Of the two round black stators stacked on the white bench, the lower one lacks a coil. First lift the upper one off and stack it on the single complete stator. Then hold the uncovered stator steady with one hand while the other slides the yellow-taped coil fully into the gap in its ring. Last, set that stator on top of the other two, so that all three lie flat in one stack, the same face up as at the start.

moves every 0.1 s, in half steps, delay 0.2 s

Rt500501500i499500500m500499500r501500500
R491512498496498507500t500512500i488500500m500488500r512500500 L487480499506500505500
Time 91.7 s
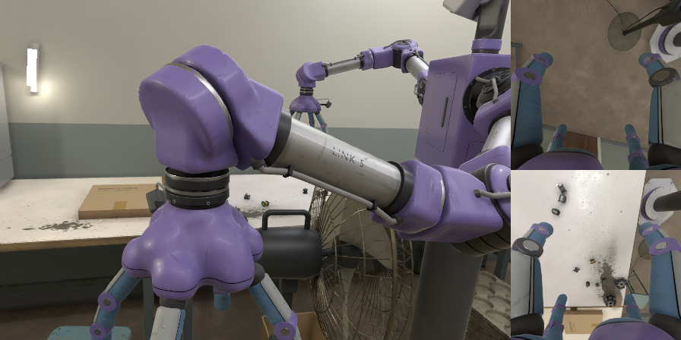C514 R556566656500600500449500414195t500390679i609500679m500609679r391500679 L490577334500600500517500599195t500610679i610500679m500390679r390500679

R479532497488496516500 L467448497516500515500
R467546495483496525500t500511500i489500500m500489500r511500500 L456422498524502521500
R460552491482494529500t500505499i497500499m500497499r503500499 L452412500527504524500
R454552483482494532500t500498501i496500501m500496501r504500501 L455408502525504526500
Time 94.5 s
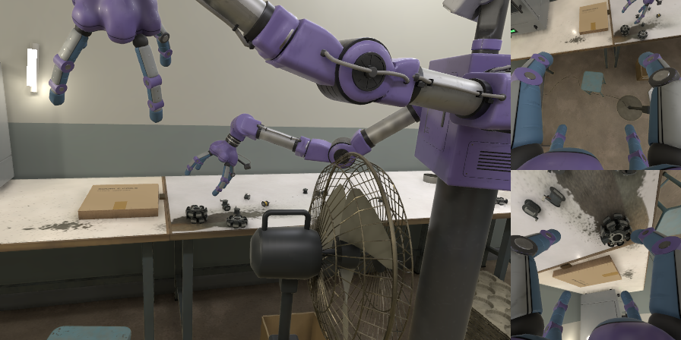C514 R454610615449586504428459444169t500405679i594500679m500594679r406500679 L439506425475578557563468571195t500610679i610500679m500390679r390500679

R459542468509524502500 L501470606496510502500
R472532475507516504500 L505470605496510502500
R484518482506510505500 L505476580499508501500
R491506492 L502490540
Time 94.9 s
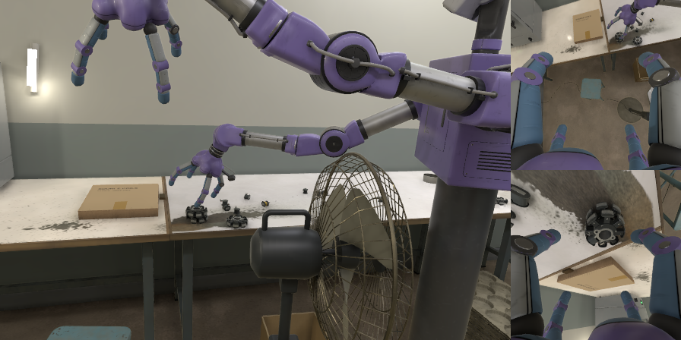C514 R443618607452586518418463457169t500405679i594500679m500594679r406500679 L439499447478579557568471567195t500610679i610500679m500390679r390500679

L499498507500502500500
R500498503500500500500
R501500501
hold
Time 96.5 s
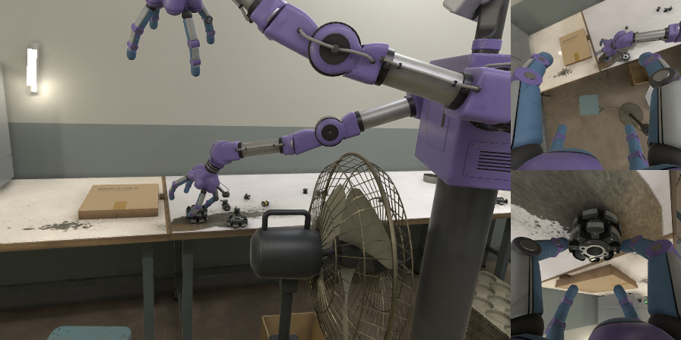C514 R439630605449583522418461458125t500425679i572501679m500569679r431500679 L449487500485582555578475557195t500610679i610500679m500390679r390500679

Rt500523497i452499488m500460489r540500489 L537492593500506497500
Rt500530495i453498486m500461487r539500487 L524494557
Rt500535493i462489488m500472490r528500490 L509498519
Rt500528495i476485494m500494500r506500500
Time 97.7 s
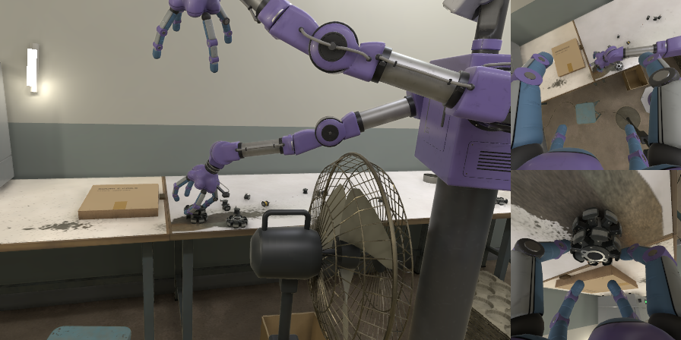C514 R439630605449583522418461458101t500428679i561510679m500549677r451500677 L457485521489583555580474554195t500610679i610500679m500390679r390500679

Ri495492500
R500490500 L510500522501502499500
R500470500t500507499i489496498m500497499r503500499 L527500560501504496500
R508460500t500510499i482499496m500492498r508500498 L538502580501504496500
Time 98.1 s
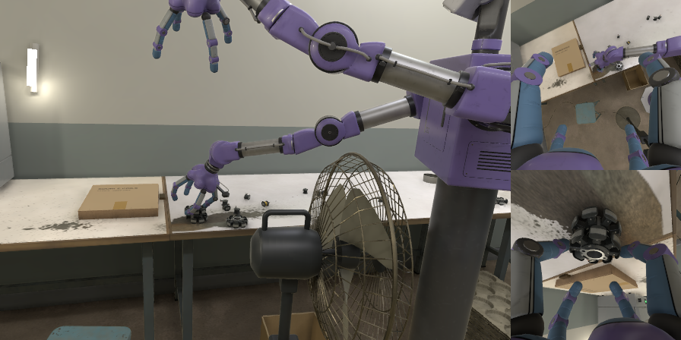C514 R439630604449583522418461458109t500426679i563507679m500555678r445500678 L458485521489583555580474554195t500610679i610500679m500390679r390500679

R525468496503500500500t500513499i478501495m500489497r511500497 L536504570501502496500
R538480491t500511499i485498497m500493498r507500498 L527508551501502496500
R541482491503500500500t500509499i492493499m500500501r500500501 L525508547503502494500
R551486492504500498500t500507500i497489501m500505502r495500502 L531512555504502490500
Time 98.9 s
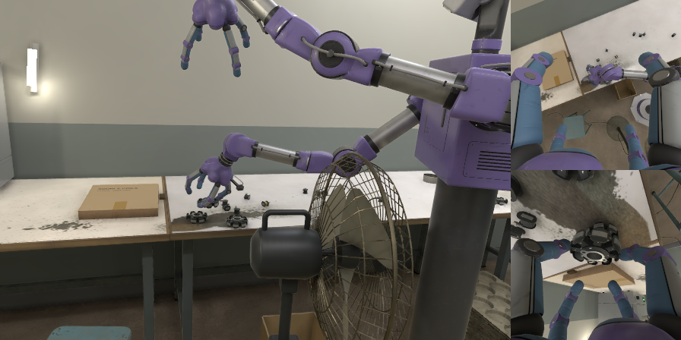C514 R455621601449582525418462457104t500427679i560510679m500551678r449500678 L472489548500581559578463550195t500610679i610500679m500390679r390500679

R597504482506500497500 L549544574513496471500
R590510484506500497500i490495498m500498499r502500499 L547538567511496473500
R566528490t500508499i485498497m500494498r506500498 L539528552507498477500
R539542492504502498500t500509499i484498497m500492498r508500498 L527518535505500483500
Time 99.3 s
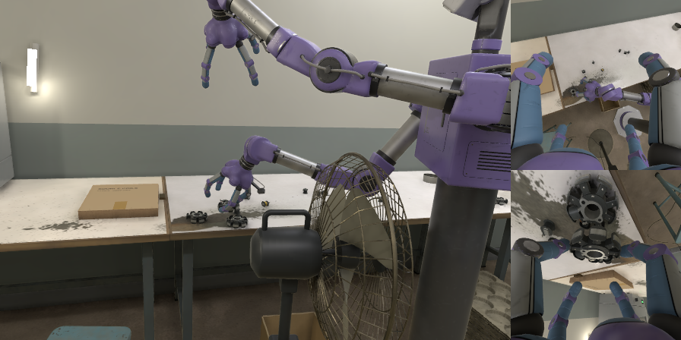C514 R475622598450582528418465455109t500427679i564507679m500555678r445500678 L482498564514574565568445549195t500610679i610500679m500390679r390500679

R517540496i486497497m500494499r506500499 L514510518
R506530497501500499500t500507500i491494499m500499501r501500501
R500516500t500506500i495492500m500504501r496500501
Rt500505500i496491500m500505501r495500501
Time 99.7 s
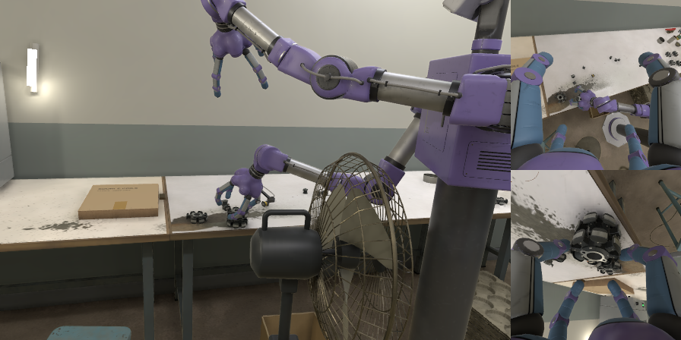C514 R483629596450581530417466455101t500427679i558511678m500548677r452500677 L488501571521571568561437547195t500610679i610500679m500390679r390500679

Ri497491500m500505501r495500501
Rt500505500i497491500m500504501r496500501
Rm500503501r497500501
Ri494493499m500501500r499500500
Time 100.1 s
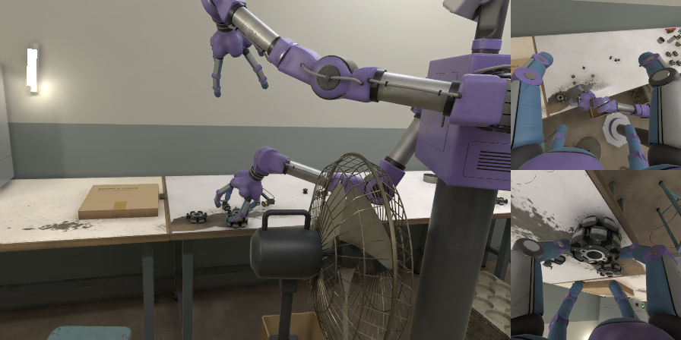C514 R483631597451582530417467455107t500427679i562509679m500553678r447500678 L488501571521571568562437547195t500610679i610500679m500390679r390500679

Rt500506499i491495498m500498499r502500499
R500502500t500508500i487497498m500494499r506500499
Rt500509499i485498497m500493498r507500498
Ri488497498m500496499r504500499
Rt500507499i492494499m500501500r499500500
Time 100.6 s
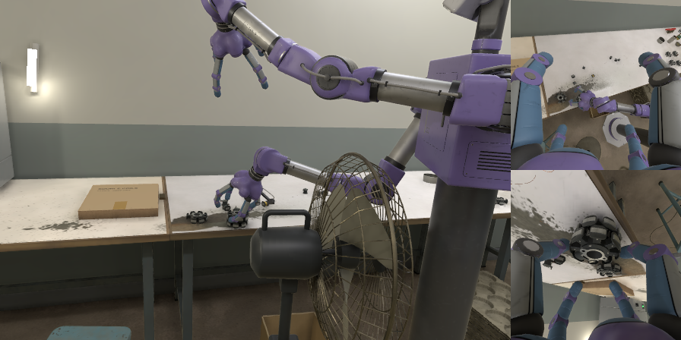C514 R483631596451582530417467455107t500426679i561508678m500553678r447500678 L488501571521571568562437547195t500610679i610500679m500390679r390500679

R500500500t500506500i495496500m500503501r497500501
Rt500502500i498497500m500501500r499500500
R500502500t500499500i500500499m500499500r501500500
Rt500497500i502500500m500501500r499500500
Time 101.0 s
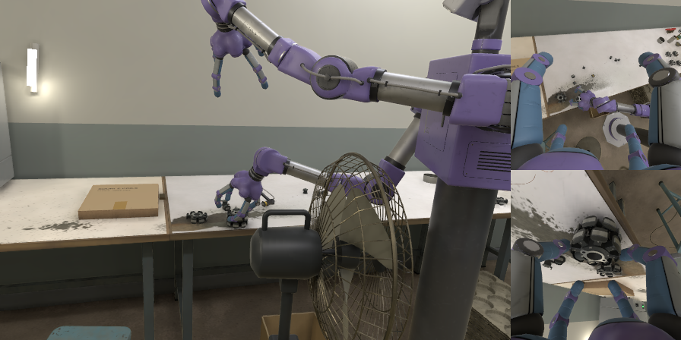C514 R482631597451582530417467455103t500427679i559511678m500550677r450500677 L488501571521571568562437547195t500610679i610500679m500390679r390500679

Rt500495500i504499500m500504500r496500500
Rt500487500i518496501m500522501r478500501
Rt500479500i532495500m500535502r465500502
Rt500486500i525491500m500531501r469500501
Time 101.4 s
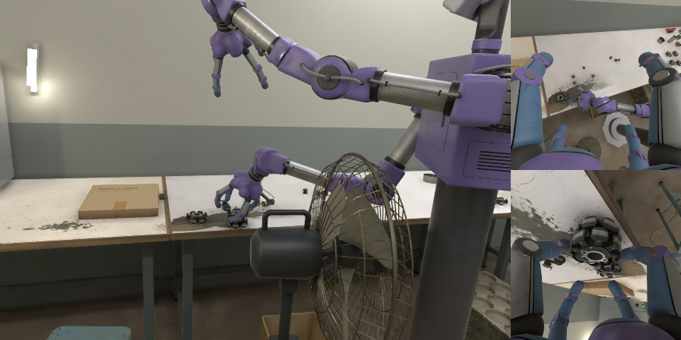C514 R482631597451582530417467455107t500425679i561512678m500551677r449500677 L487501571521571568562437547195t500610679i610500679m500390679r390500679

Rt500496500i512492500
Rt500505500i501494500m500508499r492500499
Rt500505500i499497500
hold
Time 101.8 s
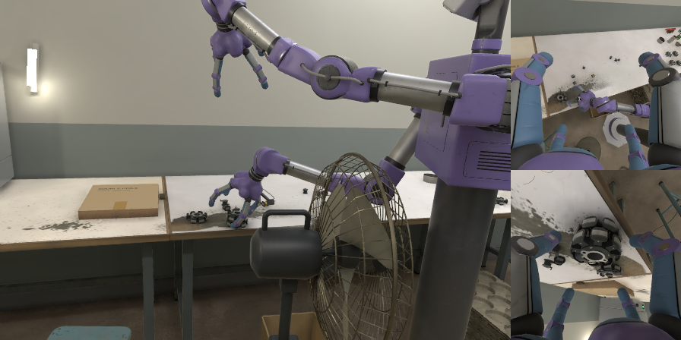C514 R482631597451582530417467455157t500407679i589503679m500584679r416500679 L488501571521571568562437547195t500610679i610500679m500390679r390500679

hold
R500498500
R500496500
R500482500
R500464500
R512454516498498496500
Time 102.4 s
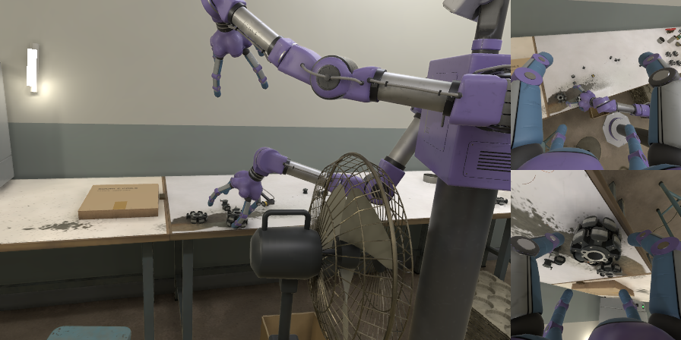C514 R483631597451582530417467455155t500412679i587500679m500587679r413500679 L488501571521571568562437547195t500610679i610500679m500390679r390500679

R528456541495498488500
R540468566492496482500
R548484581490494478500
R554496589489494476500
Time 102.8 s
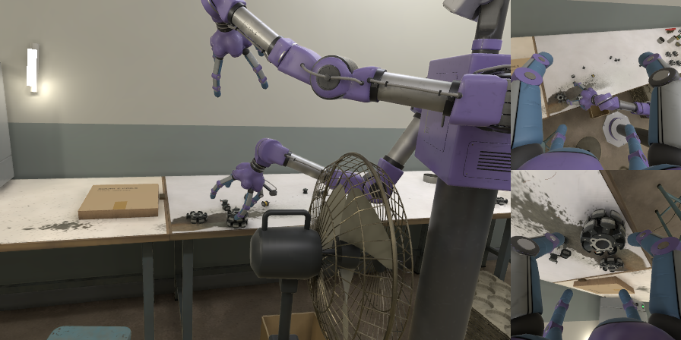C514 R486623600454584529416469454155t500412679i587500679m500587679r413500679 L488501571521571568562437547195t500610679i610500679m500390679r390500679

R554498589487494475500
R555498588487494475500
R555500588487494475500
R556500591487494475500
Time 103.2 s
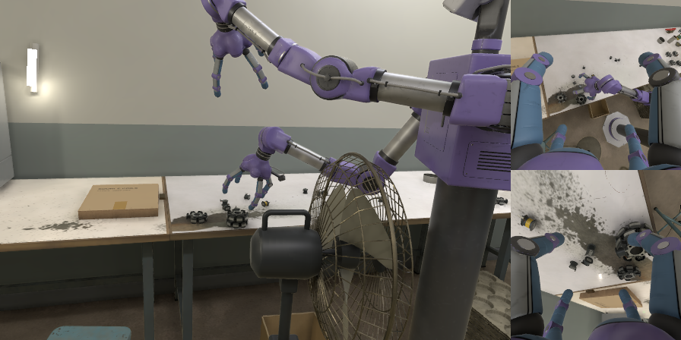C514 R497621617466592520414479453155t500412679i588500679m500587679r413500679 L488501571521571568562437547195t500610679i610500679m500390679r390500679

R554498589487494475500
R554498586487492475500
R552500585486492477500
R546510574489494479500
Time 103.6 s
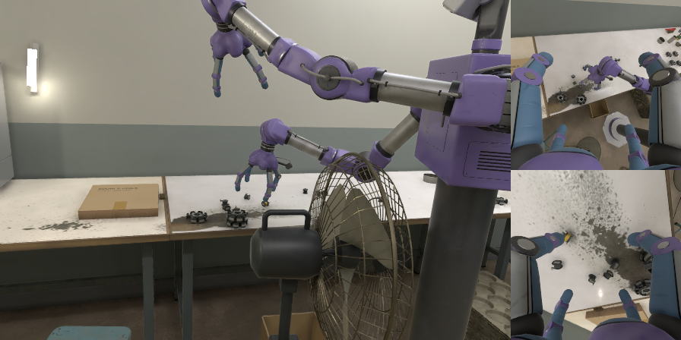C514 R509621635482598511414490450155t500412679i588500679m500587679r413500679 L487501571521571568562437547195t500610679i610500679m500390679r390500679

R536522559492496482500
R521532533494498486500
R508532515
R501524501
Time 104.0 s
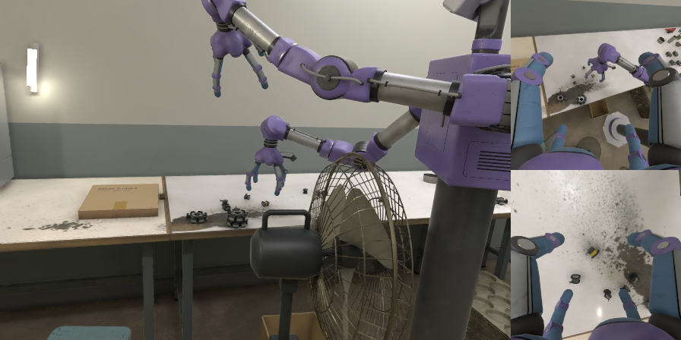C514 R519624650497600502416498446155t500412679i588500679m500587679r413500679 L488501571521571568562437547195t500610679i610500679m500390679r390500679

L501500499
R499502499500498500500
R500500500
R500500500500500500500
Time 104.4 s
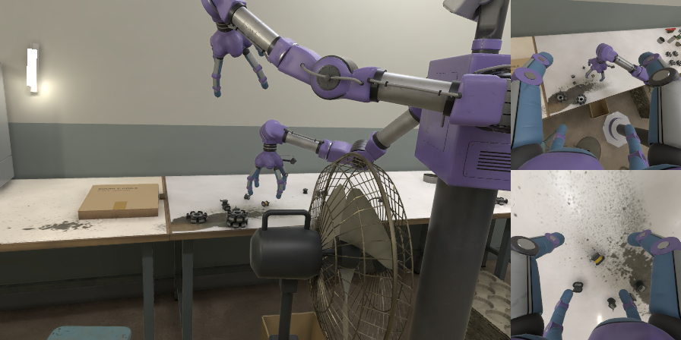C514 R520628652500600500416500446155t500412679i588500679m500587679r413500679 L488501571521571568562437547195t500610679i610500679m500390679r390500679

Rt500503500i498500500m500497500r503500500
R500502500t500512500i488500500m500487500r513500500
R500506500
R500508500t500509500i488500500m500487500r513500500
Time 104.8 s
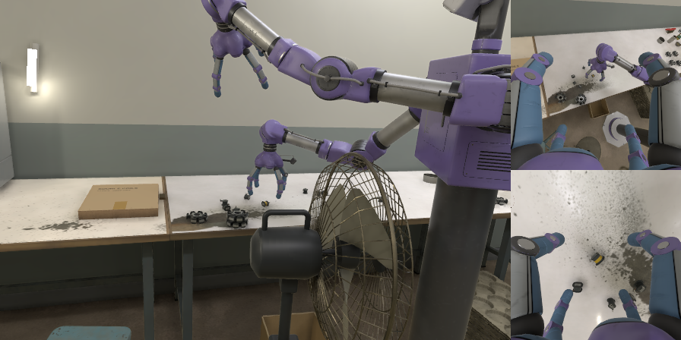C514 R520628652500600500416500446153t500414679i587500679m500586679r414500679 L488501570521571568562437547195t500610679i610500679m500390679r390500679

R499508499t500504500i488500500m500488500r512500500
R499508499t500503500i488500500m500488500r512500500
R500508500t500505500i488500500m500488500r512500500
R500506500t500509500i488500500m500488500r512500500
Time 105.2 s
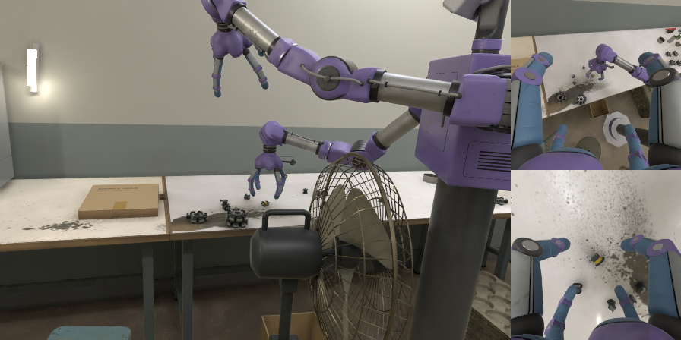C514 R520630652500600500416500446125t500425679i571500679m500570679r430500679 L488501570521571568562437547195t500610679i610500679m500390679r390500679

R501508499500498500500t500511500i488500500m500488500r512500500
R500508500t500512500i488500500m500488500r512500500
R500508500t500512500i488500500m500488500r512500500
R499514499t500512500i488500500m500488500r512500500
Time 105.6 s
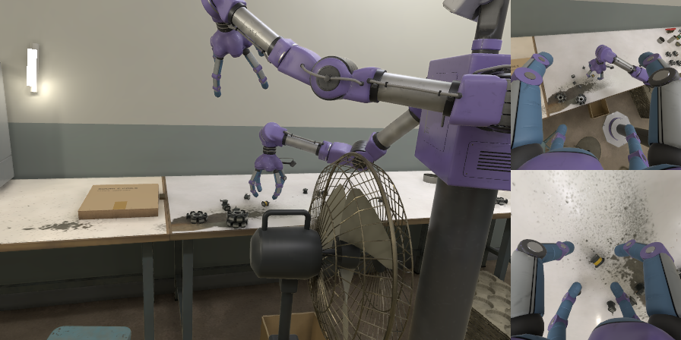C514 R520631652500600500416500445101t500435679i557500679m500556679r444500679 L488501570521571568562437547195t500610679i610500679m500390679r390500679

R499524499t500513500i488500500m500488500r512500500
R497536497500498500500t500513500i488500500m500488500r512500500
R497544497t500513500i488500500m500488500r512500500
R500542497t500513500i488500500m500488500r512500500
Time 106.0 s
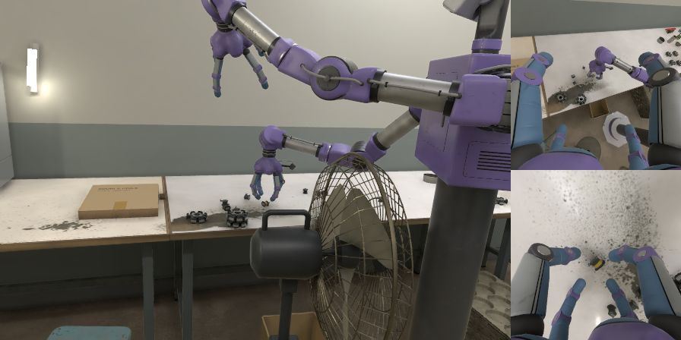C514 R520635652500600500417500445072t500451679i543500679m500542679r458500679 L488501570521571568562437547195t500610679i610500679m500390679r390500679

R500530500t500513500i487500500m500488500r512500500
R500514500t500513500i487500500m500488500r512500500
R500504500t500513500i487500500m500487500r513500500
Rt500513499i487500499m500488499r512500499
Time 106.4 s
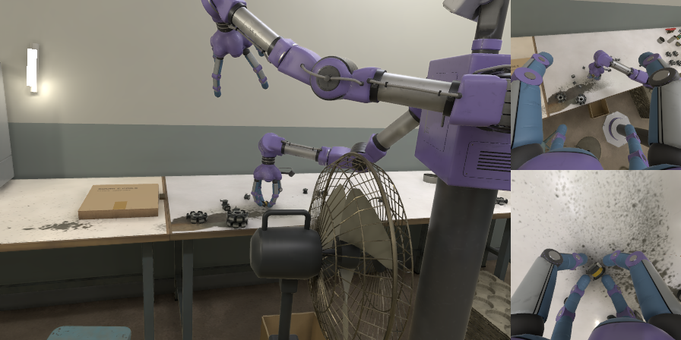C514 R520643651500600500417500444042t500467679i530500679m500528679r472500679 L488501570521571568562437547195t500610679i610500679m500390679r390500679

Rt500513499i493500499m500494499r506500499
Rt500504499i498500499m500499499r500500499
Rt500503497i493499496m500493496r507500496 Li503500499r497500499
Rt500502497i492499496 Li514500494r486500494
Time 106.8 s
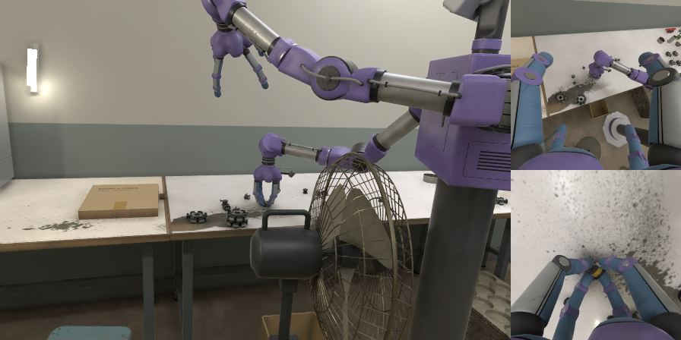C514 R519643651500600500417500444022t500479680i521501681m500520680r480500680 L488501570521571568562437547195t500610679i610500679m500390679r390500679

Li520500491r480500491
Ri493500497 Li524500487r476500487
Ri494500497 Li517500489r483500489
Li516500488r484500488
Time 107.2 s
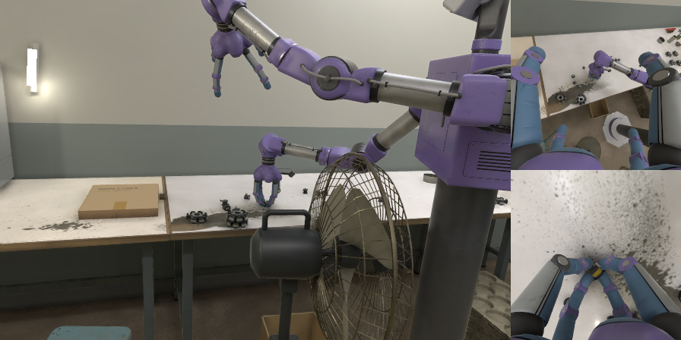C514 R520643651500600500417500444022t500478679i520500680m500519679r480500679 L488501570521571568562437547195t500610679i625500673m500390679r375500673

Li512500491r488500491
hold
Rt500505498i492500496m500492497r508501497 Lt500498500m500503500
R500484500t500516491i476500486m500477486r524501486 Lt500488500m500512500
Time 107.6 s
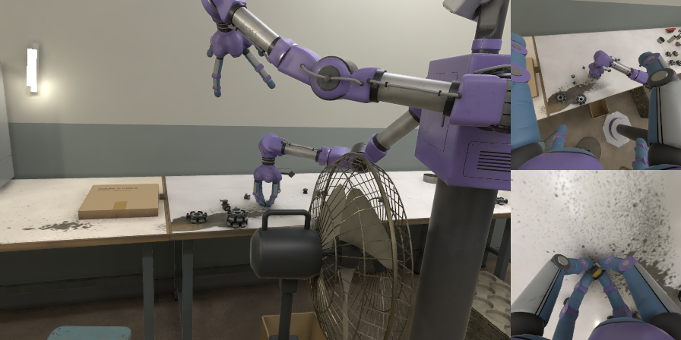C514 R520643651500600500417500444022t500478679i520501680m500519679r480500679 L488501570521571568562437547195t500610679i644500659m500390679r356500659

R500460500t500526484i463500474m500463474r537501474 Lm500512500
R500432500497500503500t500529481i458500468m500459468r542501468 Lt500490500m500511500
R499412499493500507500 Lt500494500m500511500
R495400490491500510500i460499469 Lt500495500m500511500
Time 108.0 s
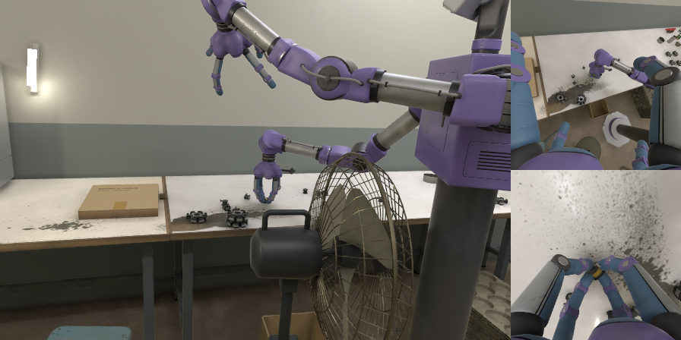C514 R519638651500600500417500444019t500480678i519501679m500518679r482500679 L488501570521571568562437547177t500599679i646500658m500402679r354500658

R491396481488502513500t500527482 Lt500495500m500511500
R484398470487502515500 Lt500493500m500511500
R480400460487502515500 Lt500492500m500511500
R476404454485502516500 Lt500492500m500511500
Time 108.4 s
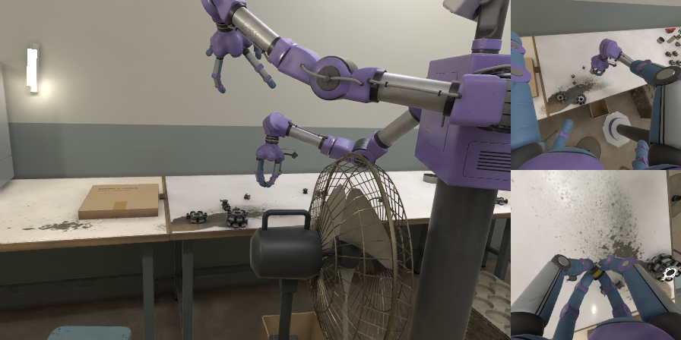C514 R518617648491599494417489445018t500480678i518501679m500518678r482500679 L488501570521571568562437547158t500592679i646500658m500414679r354500658

R475406450485502516500 Lt500492500m500511500
R475406450487502515500 Lt500492500m500512500
R473406449485500513500 Lt500492500m500512500
R475406447484500515500 Lt500492500m500512500
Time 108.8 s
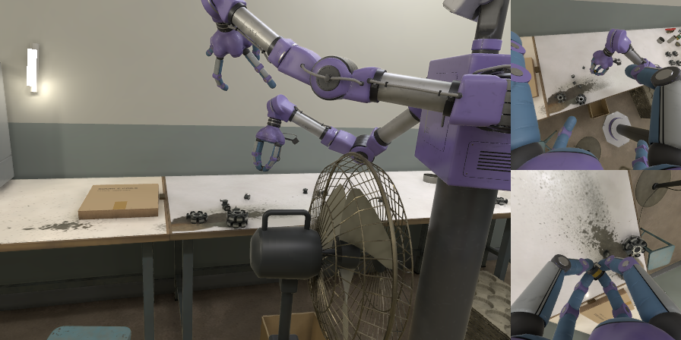C514 R513596638479597485418474448018t500480678i518501679m500518678r482500679 L488501571521571568562437547135t500582679i646500658m500427679r354500658

R475408450485502516500 Lt500492500m500512500
R476408452487502515500 Lt500491500m500512500
R475408450487500515500 Lt500489500m500512500
R475408450485500516500 Lt500488500m500513500
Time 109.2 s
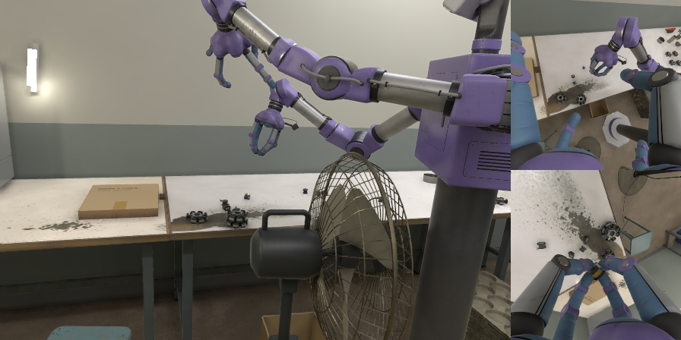C514 R507576627468592476421460453018t500480678i518501679m500518678r482500679 L488501571521571568562437547111t500572679i646500658m500441679r354500658

R475408450485502516500 Lt500488500m500513500
R476408449487502515500 Lt500487500m500513500
R476408449487502515500 Lt500487500m500513500
R475410450485500516500 Lt500487500m500506500
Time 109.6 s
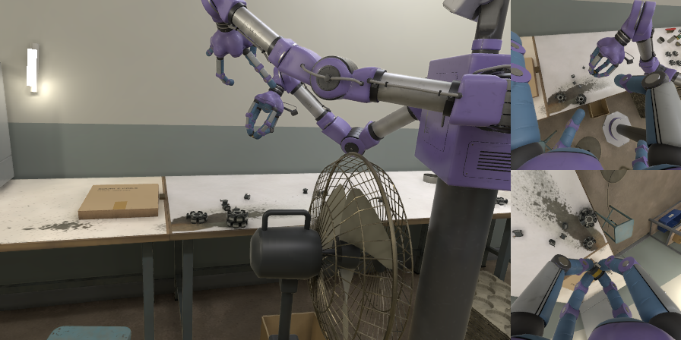C514 R501557616458585468426447458018t500480678i518501679m500518678r482500679 L488501571521571567562437547082t500558679i646500658m500456679r354500658

R475410450485500516500 Lt500487499m500506499
R475410450487502515500 Lt500487499m500504499
R477410447487502515500 Lt500498499
R479412443485500516500 Lt500492497i497500502m500516494r503500502
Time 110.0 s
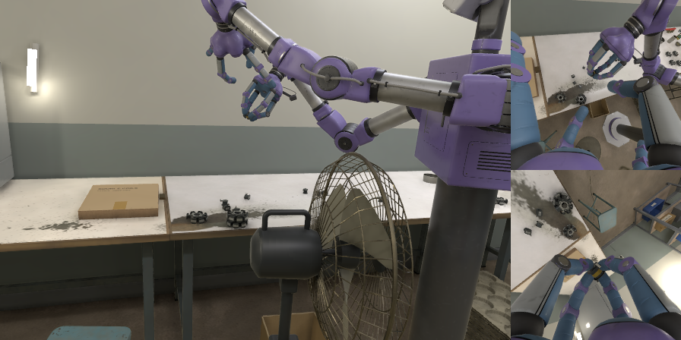C514 R496537605449576461432436464018t500480678i518501679m500518678r482500679 L488501571521571567562437547056t500541679i646500658m500465679r354500658

R483416436485500516500 Lt500496500i500500499m500501500r500500499
R486422428489500512500 Lt500497501i501500499r499500499
R492428423493502507500 Lt500499502
R493434424496502504500 Lt500497499i500500501m500504499r500500501
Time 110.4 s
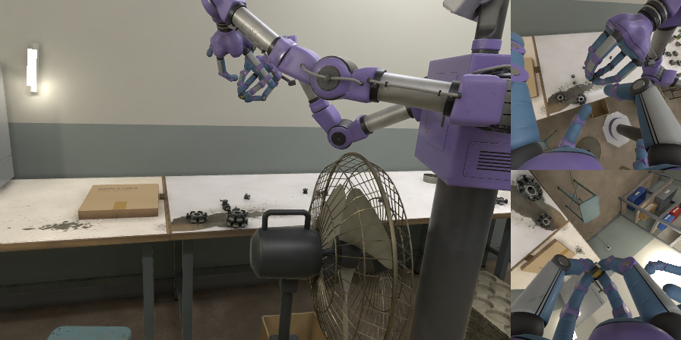C514 R491518592441566454439426471018t500480678i518501679m500518678r482500679 L488501571521571567562437547040t500533677i644500659m500474677r356500659

R494440430497500503500 Lt500488494i494500505m500518491r506500505
R494452444 Lt500499500i499500500m500499501r501500500
R498466458 Li501500499r499500499
R500482476 Lm500488505
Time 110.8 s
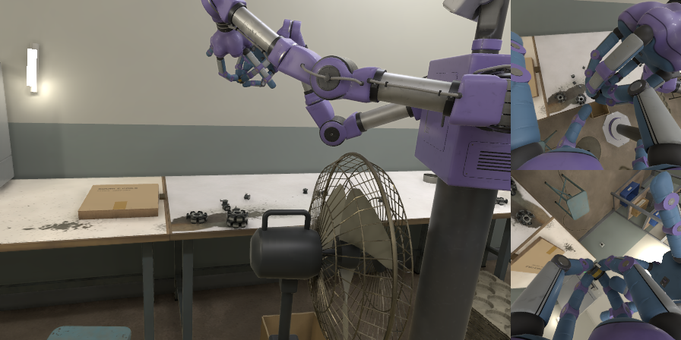C514 R490505577439563453441423474018t500480678i518501679m500518678r482500679 L488501570521571567562437547028t500527675i643500660m500479674r357500660

R500492492
hold
hold
Lt500498500m500502500
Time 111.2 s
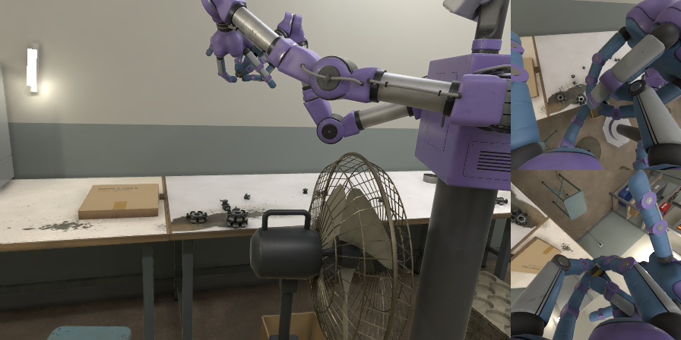C514 R490501573439563453441423474018t500480678i518501679m500518678r482500679 L488501570521571568562437547043t500532679i646500657m500469679r354500657

Ri460499470r541502468 Lt500488500m500511500
R500500500
Lt500488500m500512500
Lt500492500m500510500
Lt500493496i497500502m500511494r503500502
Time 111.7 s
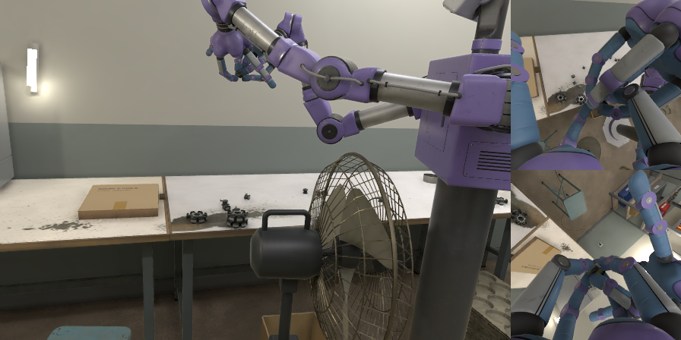C514 R490501573439563453441423474018t500480678i518501679m500518678r482500679 L488501570521571568562437547025t500521679i646500657m500477679r354500657

Lt500484490i493500506m500523485r507500506
Lt500476482i492500506m500534473r508500506
Rt500521487i469499479m500468478r532502478 Lt500474482i492500506m500535473r508500506
Rt500507496i488500494m500488494r512501494 Lt500474482i492500506m500535473r508500506
